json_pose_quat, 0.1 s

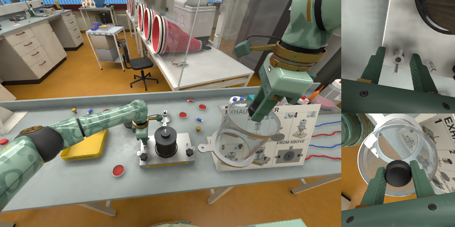R 334 -246 392, 0 0 -100, 91 -42 0, 37. L 501 88 54, 0 1 -100, -100 0 0, 40. Base. Camera 127 -8 618, 69 -7 -72, -9 -100 0
{"right": {"position": [0.334, -0.246, 0.392], "rotation": [0.000, -0.842, -0.540, -0.001], "gripper": 0.037}, "left": {"position": [0.501, 0.088, 0.054], "rotation": [0.002, -0.709, 0.706, 0.002], "gripper": 0.040}, "base": [0.000, 0.000, 0.000]}

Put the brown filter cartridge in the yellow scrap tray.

{"right": {"position": [0.333, -0.245, 0.394], "gripper": 0.020}, "left": {"position": [0.500, 0.089, 0.070]}}
